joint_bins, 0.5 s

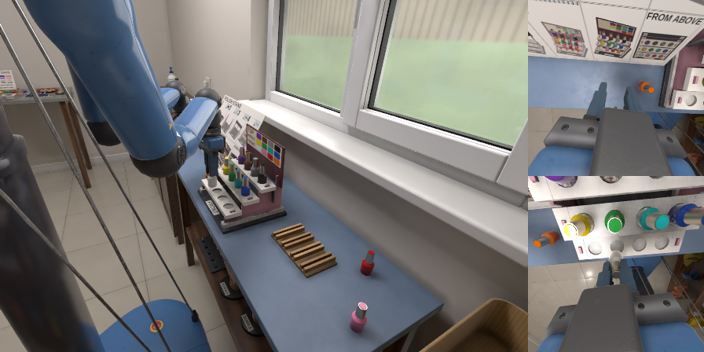R joints -55 18 84 0 -103 49, 345 166 135, -1 -1 -100, 11 -99 1, 17. L joints 43 -6 111 15 -91 -47, 384 425 133, 34 -3 -94, -11 -99 0, 34. Torso joints 737. Base. Camera 112 -607 535, 43 78 -46, 88 -47 3

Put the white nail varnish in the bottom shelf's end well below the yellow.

123 151 91 128 142 133 1 128 128 128 128 128 128 91 128 128 128 128
